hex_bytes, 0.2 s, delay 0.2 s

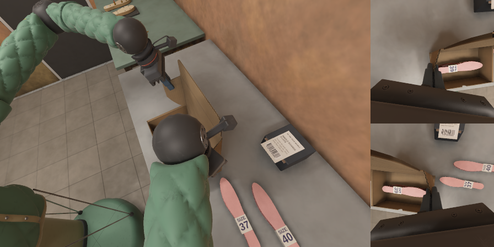R 6 449 170, 23 95 21, 68 0 -73, 2. L -114 448 443, 31 95 3, 8 0 -100, 2. Base. Camera 658, -11 84 53, 99 13 0

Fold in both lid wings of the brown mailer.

7E07B07FF76C83A98FFFF7E185680D88883C66BFF3800800800
